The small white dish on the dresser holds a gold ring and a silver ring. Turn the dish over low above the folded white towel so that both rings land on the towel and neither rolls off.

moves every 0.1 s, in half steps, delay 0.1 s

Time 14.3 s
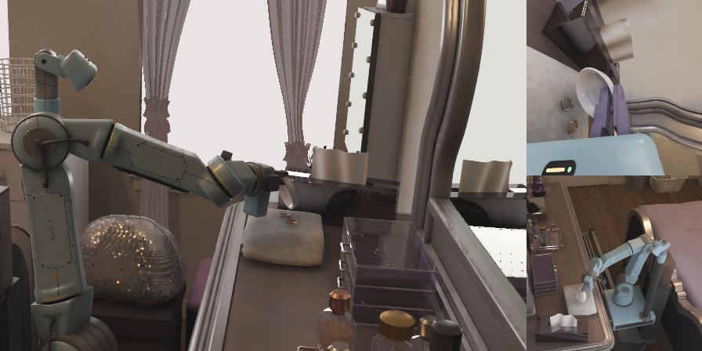C516 R514597600564510576505401509005e403575550

R485494508488498474500
R491496505494498485500
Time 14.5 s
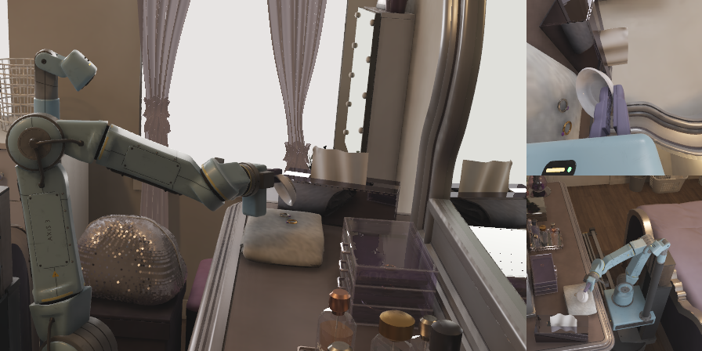C516 R511596602565505576489402516005e400576551

hold
hold
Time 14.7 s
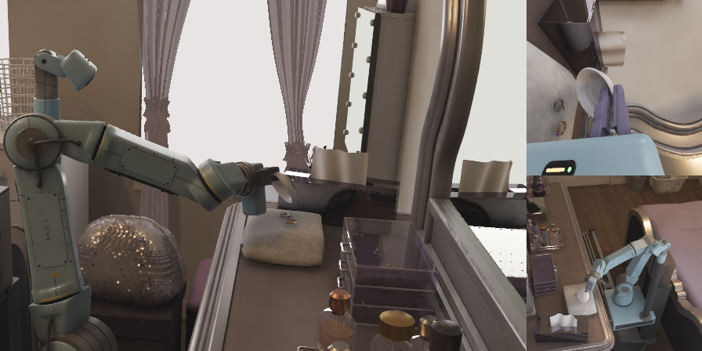C516 R510596602564503577485403517005e399576552

hold
R505492495504502513500
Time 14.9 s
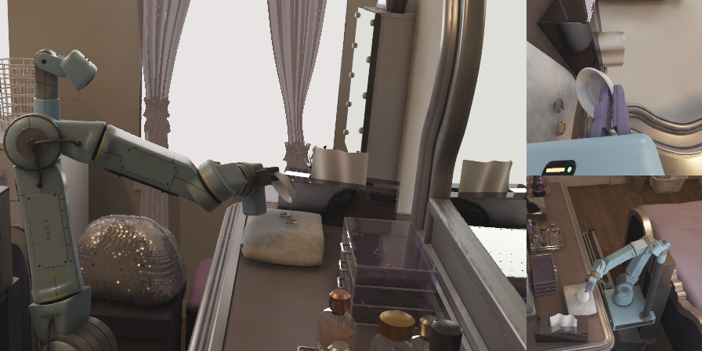C516 R510596602564503577485403517005e400576552

R510482489510502526500
R511478481517504537500
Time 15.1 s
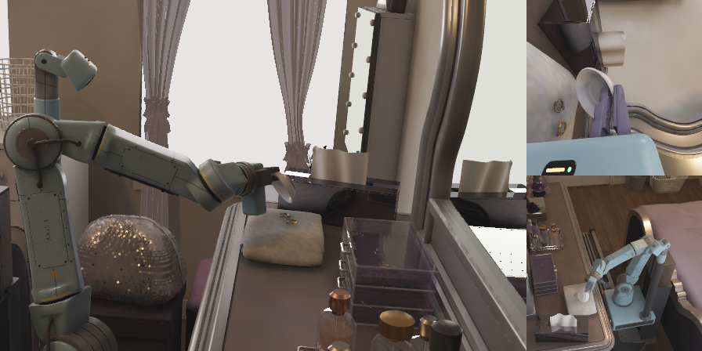C516 R511595602565505576488402516005e399576551

R512480472519508545500
R512486461521510548500
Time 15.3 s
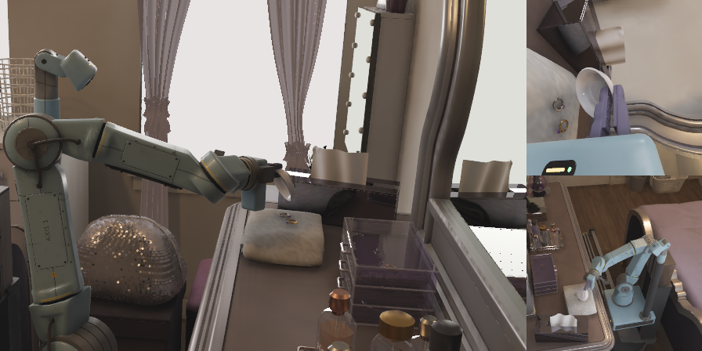C516 R512593600565509576502401510005e400575551

R511494451521512548500
R511500443523516548500
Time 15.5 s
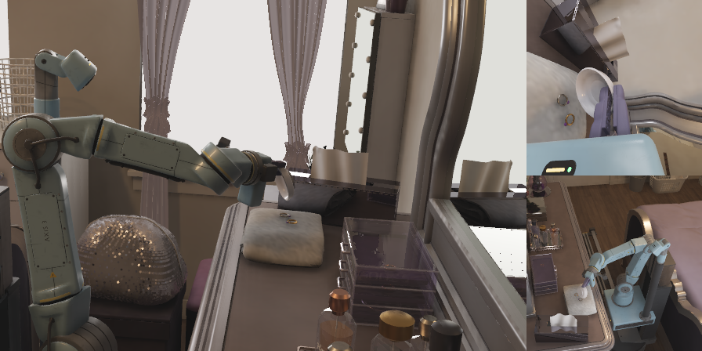C516 R513591596565515574520402502005e400575550

R509502439523518546500
R508506434521520546500
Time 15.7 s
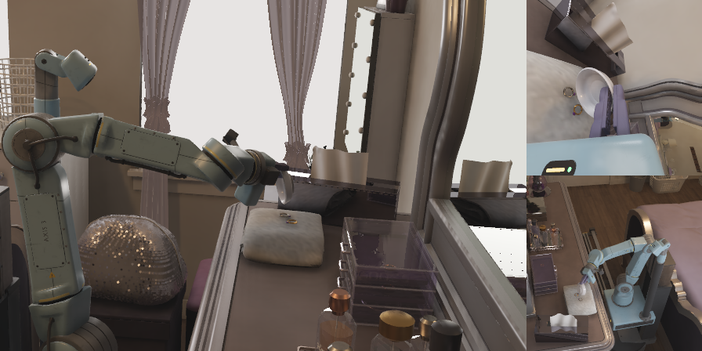C516 R514591590566521572537408493005e400575550

R506510430521522546500
R505510430524524544500
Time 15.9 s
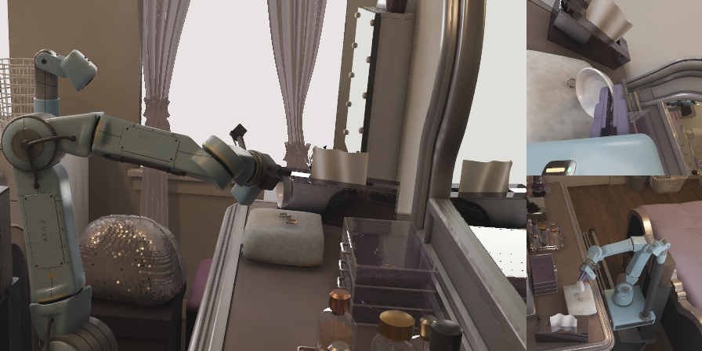C516 R515592580567528568555419480005e400575551

R503512428524524544500
R501516427522526542500
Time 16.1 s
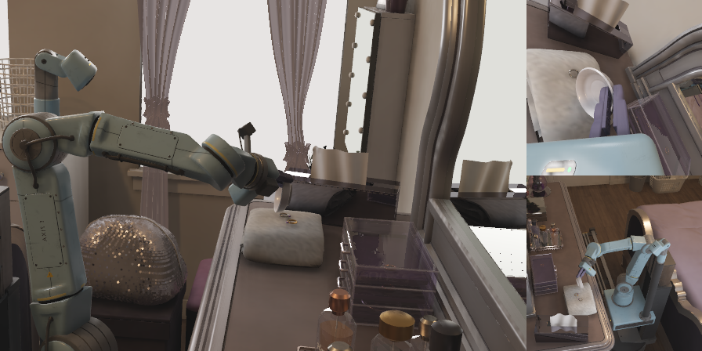C516 R515593575568532566563428470005e401575551

R501520429522528540500e512498512
R498522431524528540500
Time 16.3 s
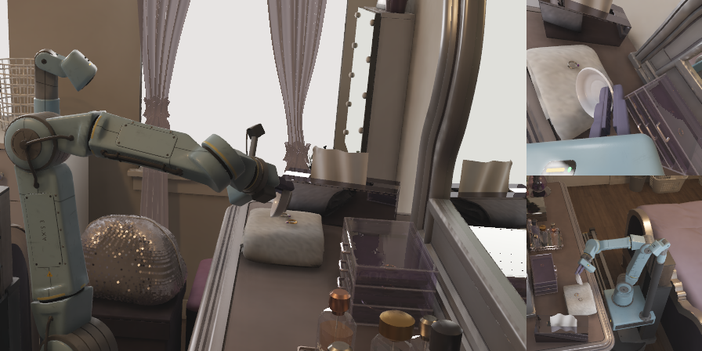C516 R516595567568538562570442458005e402575552

R498524433523528538500
R495526437523530538500
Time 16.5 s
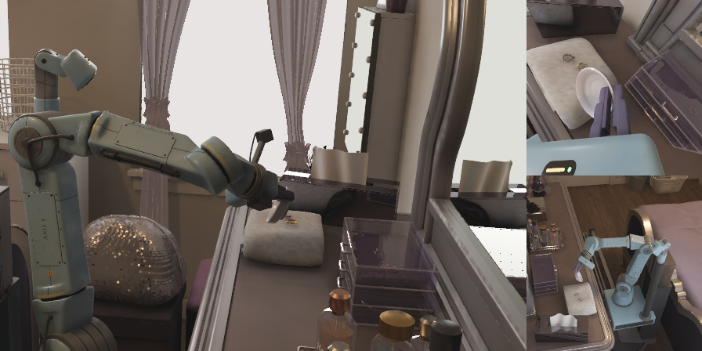C516 R516597559569543559573457446005e403575553

R493528440523532538500
R491532442523534538500
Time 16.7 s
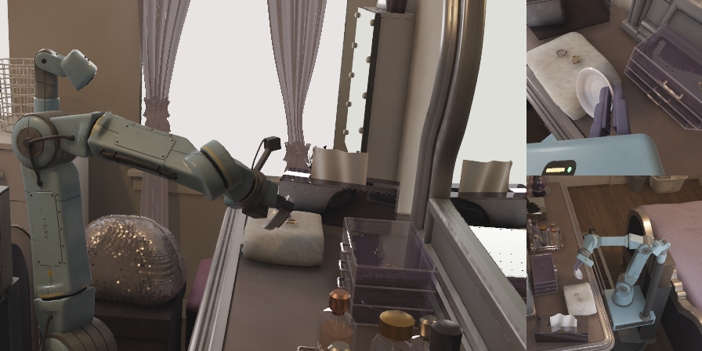C516 R515600552569548555571473435005e405575553

R490534446525534536500
R489536452525534536500
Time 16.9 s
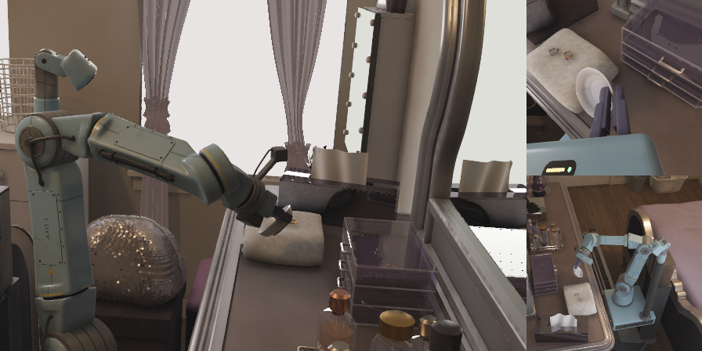C516 R514605544568554549562493422005e407574553

R488536458523534534500
R488536462521534534500
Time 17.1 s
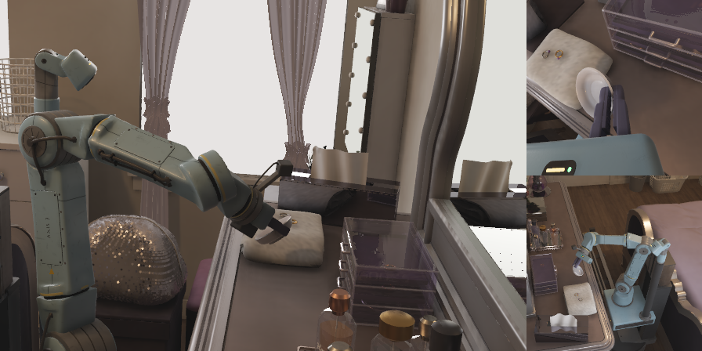C516 R513607540567557547555504417005e407574553

R487538468521534534500
R486540474523536534500
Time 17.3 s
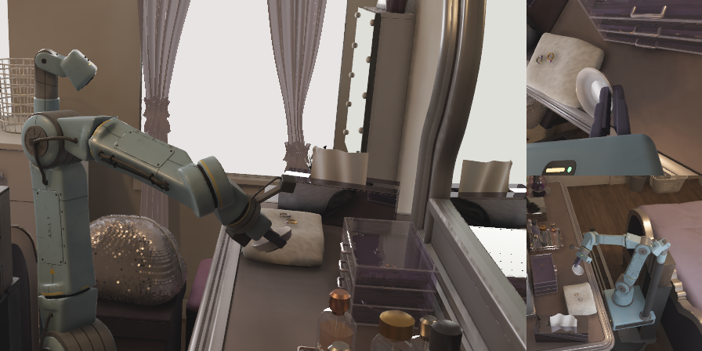C516 R511612535565563543539521410005e409574554

R483540479523538534500
R484538483520534531500
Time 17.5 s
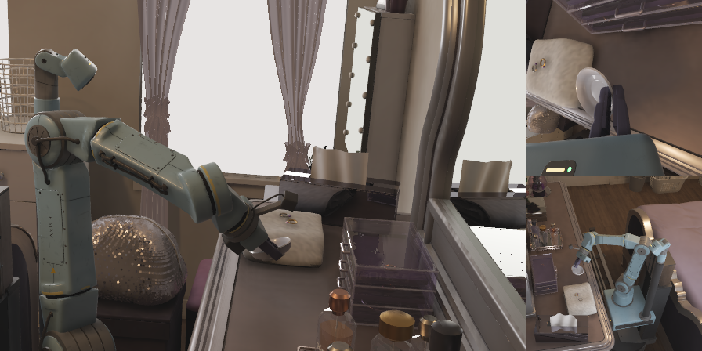C516 R510617532562568540523533408005e410574555

R485536490518532529500
R489532494515526522500
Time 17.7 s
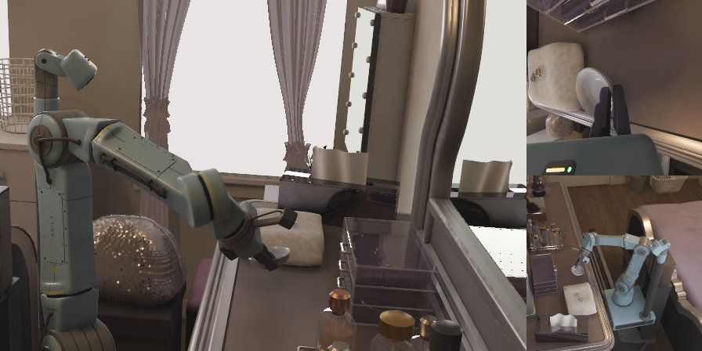C516 R508621531559572537507542409005e411574555

R490528497511520518500
R494526497507512509500
